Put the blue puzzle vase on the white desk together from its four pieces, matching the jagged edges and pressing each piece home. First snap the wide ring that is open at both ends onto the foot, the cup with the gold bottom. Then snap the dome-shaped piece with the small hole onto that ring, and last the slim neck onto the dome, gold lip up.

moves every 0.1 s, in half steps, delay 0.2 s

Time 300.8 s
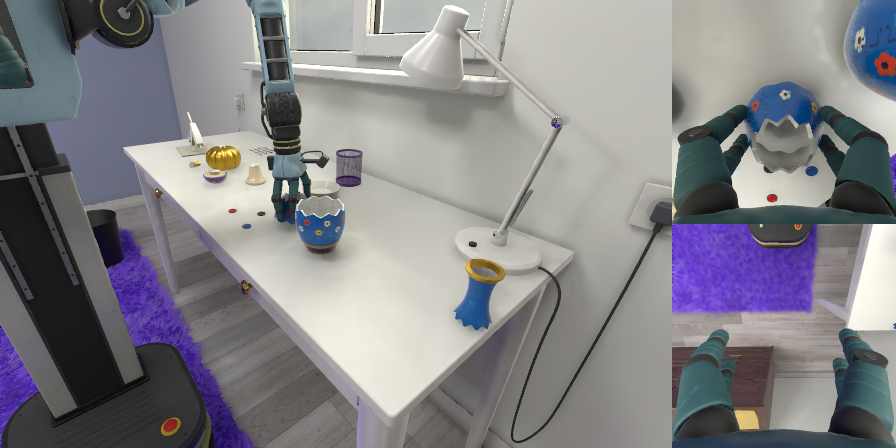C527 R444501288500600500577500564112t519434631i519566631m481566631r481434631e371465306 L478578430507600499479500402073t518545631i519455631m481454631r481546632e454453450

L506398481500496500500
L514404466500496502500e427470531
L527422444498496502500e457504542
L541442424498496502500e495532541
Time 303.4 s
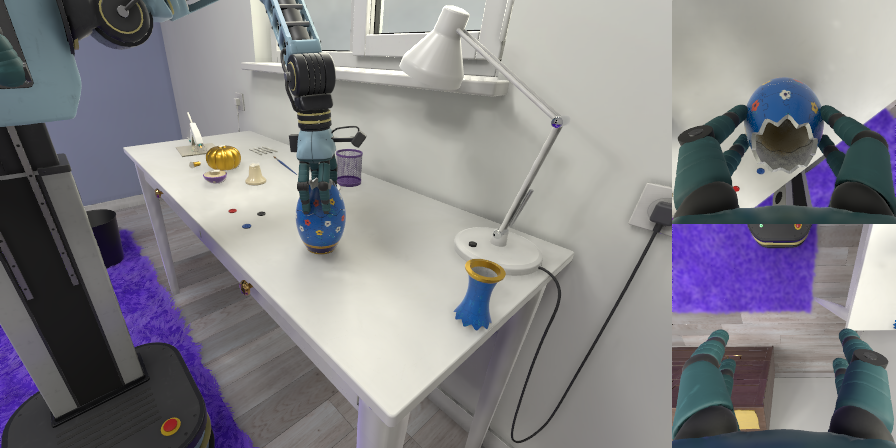C527 R444501288500600500577500564112t519434631i519566631m481566631r481434631e371465306 L494563402507600499485500401072t519544631i519456631m481454632r481546631e458460451

L496526501
hold
hold
hold
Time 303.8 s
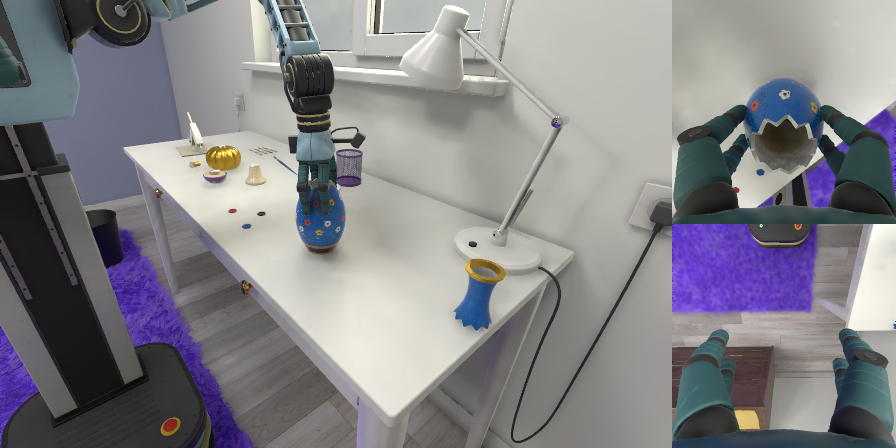C527 R443501288500600500577500564112t519434631i519566631m481566631r481434631e372465306 L494564402508600499485500401073t519544631i519455631m481454631r481545631e459461451

L496516502
L496508502
L496498502
L496490502
L496486501
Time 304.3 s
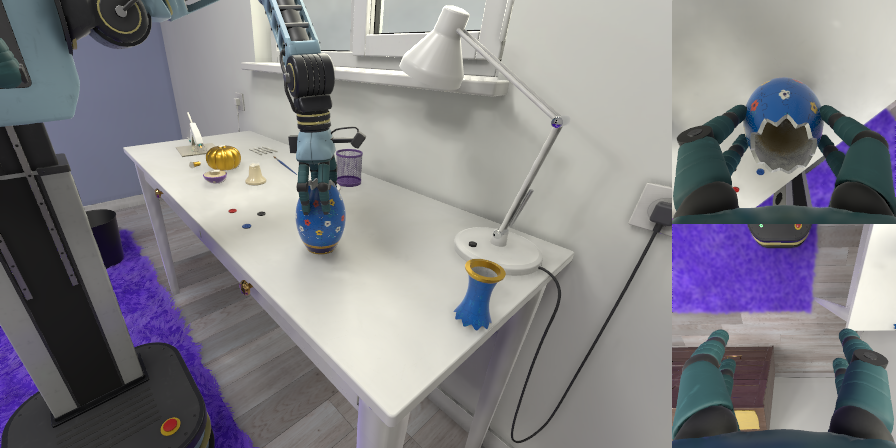C527 R444501288500600500577500563112t519434631i519566631m481566631r481434631e372465307 L494564402507600499485500401072t519543631i519455631m481454631r481545631e458460451

L496484499
hold
hold
hold
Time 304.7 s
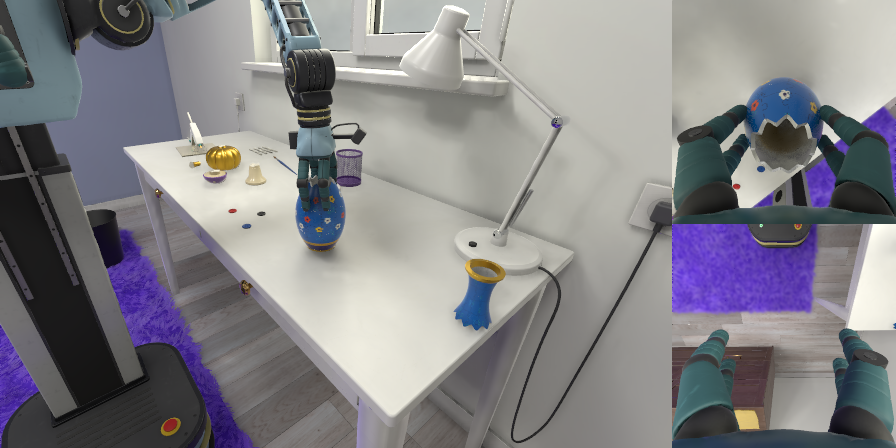C527 R444501288500600500577500564112t519434631i519566631m481566631r481434631e371465306 L494562402507600499485500401072t519543631i519455631m481454631r481545631e457459451

hold
hold
hold
L496504501
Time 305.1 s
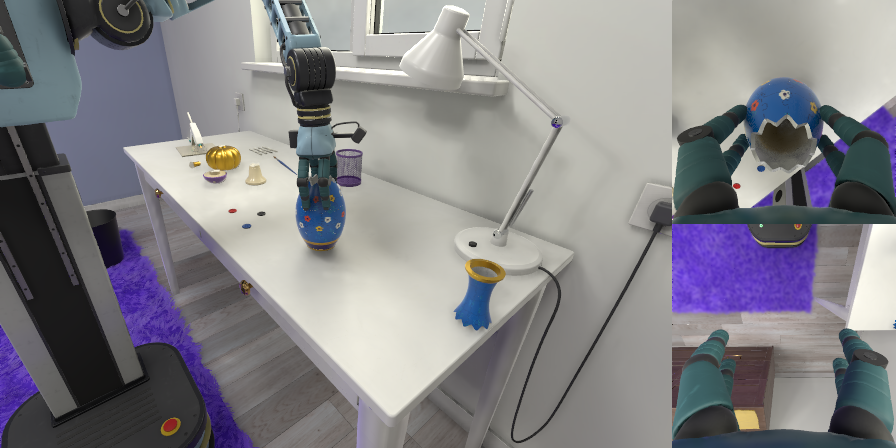C527 R444501288500600500577500564112t519434631i519566631m481566631r481434631e371465306 L494562402507600499485500401072t519543631i519455631m481454631r481545631e457459451

L498510500
L498514500
L498512500
hold
hold
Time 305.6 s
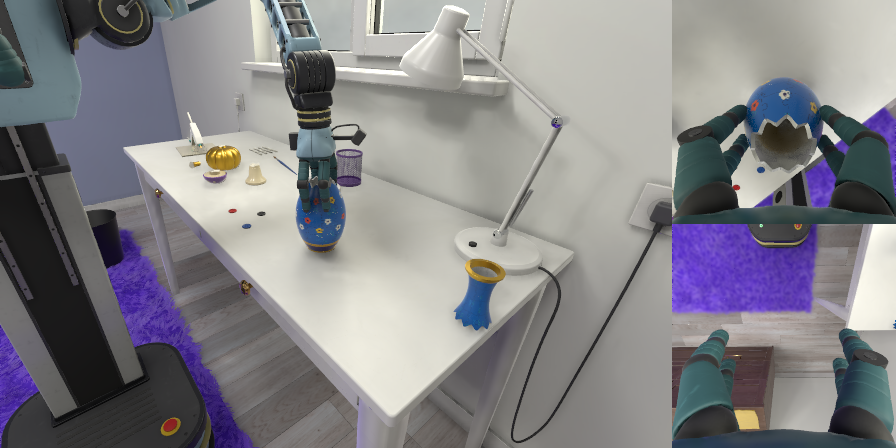C527 R444501288500600500577500564112t519434631i519566631m481566631r481434631e371465306 L494563402507600499485500401072t519543631i519455631m481454631r481545631e458460451

L496502501
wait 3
Lt500485499i500524498m500524498r500477498
Lt500495500i500508500m500508500r500492500
Lt500501500i500499500m500499500r500501500
Lt500503500i500497500m500497500r500503500
Lt500505500i500495500m500495500r500505500
Lt500512500i500490500m500489500r500510500
Lm500491500
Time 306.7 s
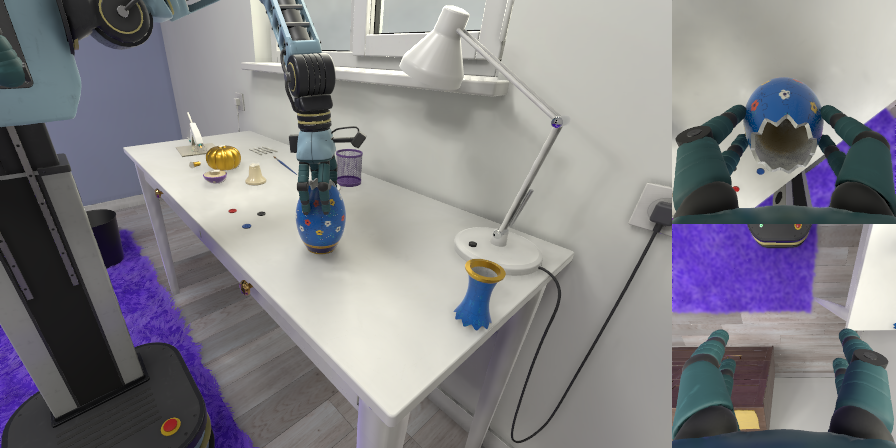C527 R444501288500600500577500564112t519434631i519566631m481566631r481434631e371465306 L494564402507600499485500401077t519546631i519452631m481451631r481548631e458460451

Lt499506500i500495500m500496500r500505500
Lt499500500i500499500m500501500r500501500
Le498516514
Le496536529
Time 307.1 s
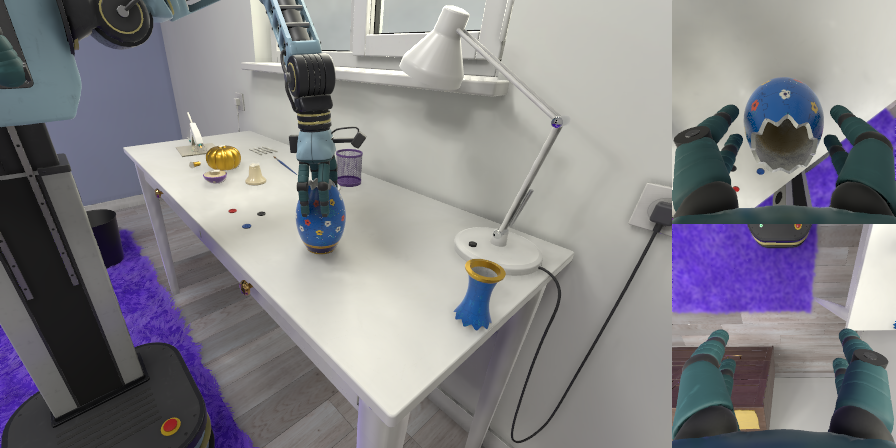C527 R444501288500600500577500564112t519434631i519566631m481566631r481434631e371465306 L494564402507600499485500401096t519556631i519444631m481443631r481556631e458460451

Le495548537
Le494550535
L496502501502500500500e496546529
Le495546525
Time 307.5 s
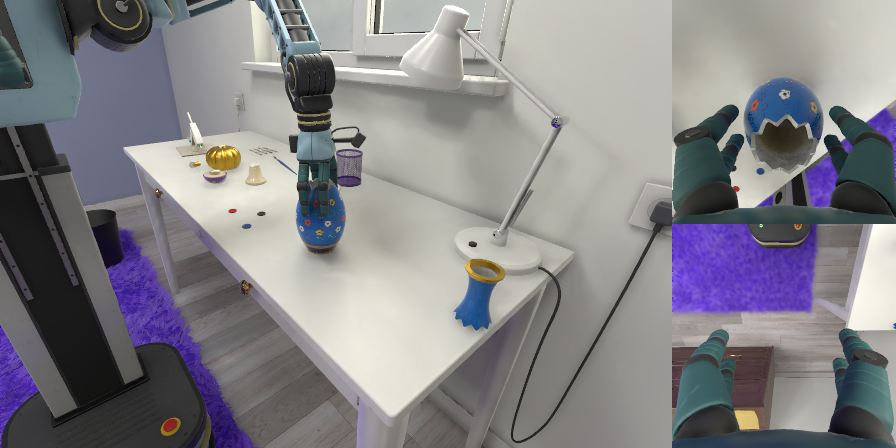C527 R444501288500600500577500564112t519434631i519566631m481566631r481434631e371465306 L494564402507600499485500401094t518555631i519445631m481445631r481556631e457467457

L498496498e493534523
L498478498e490516517
L501456496e489492509
L507430491e489488507
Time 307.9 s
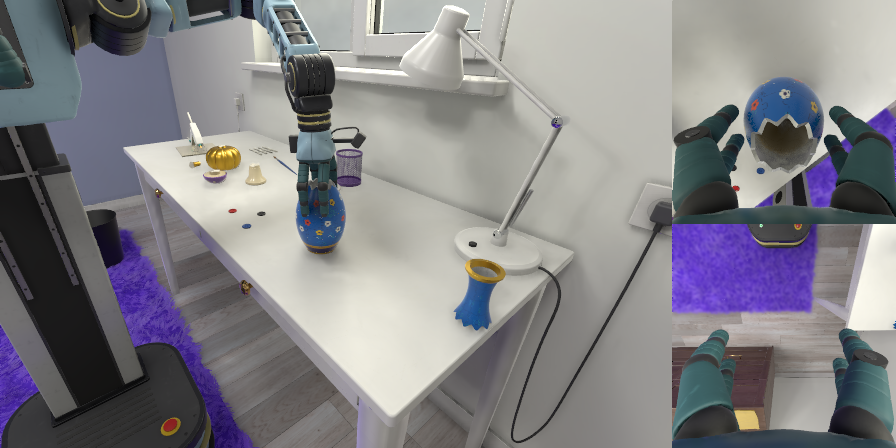C527 R444501288500600500577500564112t519434631i519566631m481566631r481434631e371465306 L494563402507600499485500401094t518555631i519445631m481445631r481556631e456473461

L522418479
L543424458499502496500
L561442442497504494500
L574466430497504490500
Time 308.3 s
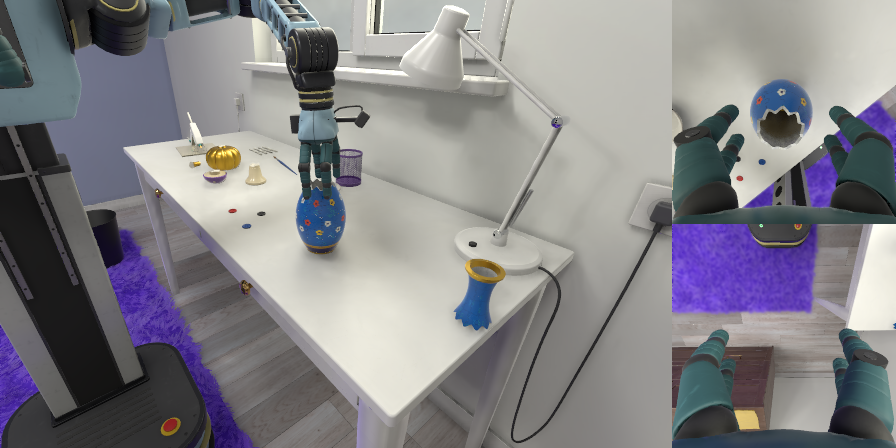C527 R444501288500600500577500564112t519434631i519566631m481566631r481434631e371465306 L497551399507600499485501401094t518555631i519445631m481445631r481556631e456473461

L579484425496506486500
L581496423496506482500
L583500421496506482500
L583502421495506480500
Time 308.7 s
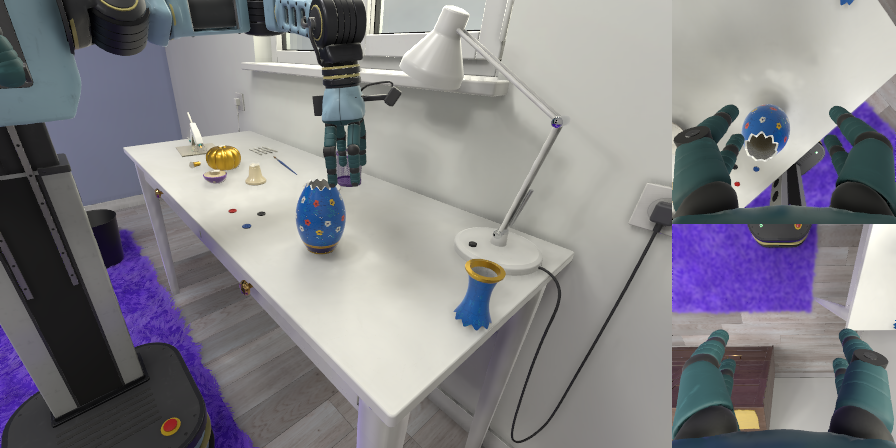C527 R444501288500600500577500564112t519434631i519566631m481566631r481434631e371465306 L511544387513599497482500402094t518555631i519445631m481445631r481556631e465489452

L580502419495506480500
L580502419495506480500
L581504421495508480500
L583504421495508480500
